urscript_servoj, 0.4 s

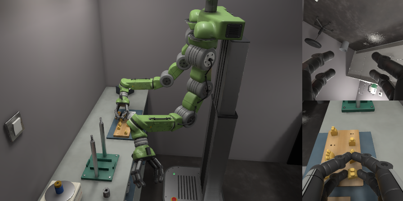R joints 2 18 8 58 86 -107 28, 538 -19 848, 0 79 -62, 100 0 0, 0, tips 18 -7 147, 18 5 147, -18 14 147, -18 -16 147. L joints 40 -7 24 93 98 109 139, 285 611 956, -30 70 -64, -78 -57 -26, 66, tips 18 41 147, 18 -41 147, -18 -41 147, -18 41 147. Torso joints 781. Base. Camera 228 1288 1711, 7 -87 -48, -100 -9 1
servoj([0.0430, 0.3108, 0.1414, 1.0178, 1.4995, -1.8722, 0.4910]) # right
rq_move(255) # right
set_thumb([0.018, -0.007, 0.147]) # right
set_index([0.018, 0.005, 0.147]) # right
set_middle([-0.018, 0.014, 0.147]) # right
set_ring([-0.018, -0.016, 0.147]) # right
servoj([0.7052, -0.1201, 0.4205, 1.6149, 1.7111, 1.9097, 2.4197]) # left
rq_move(122) # left
set_thumb([0.018, 0.041, 0.147]) # left
set_index([0.018, -0.041, 0.147]) # left
set_middle([-0.018, -0.041, 0.147]) # left
set_ring([-0.018, 0.041, 0.147]) # left
set_torso([0.781])
set_base([0.000, 0.000, 0.0000])

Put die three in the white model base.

servoj([0.0652, 0.0913, 0.2592, 1.2741, 1.4611, -1.8155, 0.6953]) # right
rq_move(254) # right
set_thumb([0.018, -0.004, 0.145]) # right
set_index([0.018, 0.000, 0.144]) # right
set_middle([-0.018, 0.007, 0.145]) # right
set_ring([-0.018, -0.009, 0.145]) # right
servoj([0.7059, -0.1212, 0.4210, 1.6164, 1.7118, 1.9095, 2.4191]) # left
rq_move(121) # left
set_base([0.000, 0.000, 0.0002])
